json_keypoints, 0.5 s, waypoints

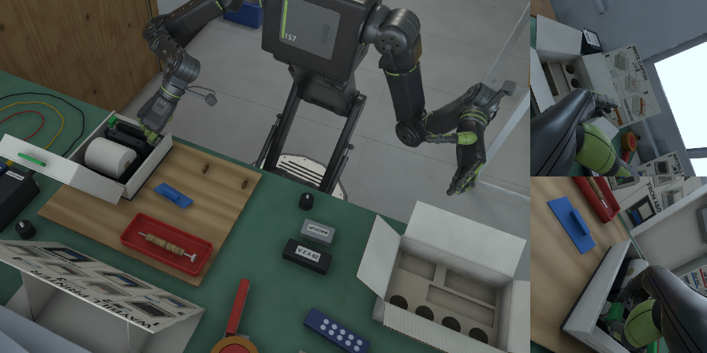R 461 -267 89, 3 -36 -93, 100 9 -1, 10, tips 12 30 123, 15 64 125, 7 45 63, -10 43 57, -22 42 51. L 348 449 311, 83 -55 1, -52 -78 35, 96, tips 15 12 123, 21 -106 124, 4 -106 125, -13 -107 122, -28 -104 102. Base. Camera 1064 370 1004, -55 -26 -79, -49 87 5
{"right": {"points": [458.2, -223.8, 200.7, 446.7, -268.6, 89.0, 476.3, -266.0, 88.9], "thumb": [11.7, 29.7, 123.1], "index": [15.4, 64.2, 124.7], "middle": [6.9, 44.6, 63.4], "ring": [-9.9, 43.1, 56.5], "little": [-22.2, 41.7, 51.4]}, "left": {"points": [248.4, 515.6, 309.1, 317.8, 404.0, 330.9, 378.6, 494.2, 290.6], "thumb": [15.0, 12.0, 123.1], "index": [21.1, -105.6, 124.2], "middle": [4.0, -106.2, 125.3], "ring": [-12.6, -106.9, 121.5], "little": [-28.2, -104.4, 102.2]}, "base": [0.0, 0.0, 0.000]}

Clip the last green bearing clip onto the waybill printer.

{"right": {"points": [459.4, -224.9, 193.1, 451.2, -269.2, 81.4, 471.1, -267.3, 81.0], "thumb": [19.2, 66.7, 105.4], "index": [22.2, 27.4, 105.2], "middle": [6.9, 44.6, 62.4], "ring": [-9.9, 43.1, 55.5], "little": [-21.3, 41.2, 50.9]}, "left": {"points": [249.9, 514.6, 309.4, 319.4, 402.9, 330.8, 380.1, 493.2, 290.5]}}
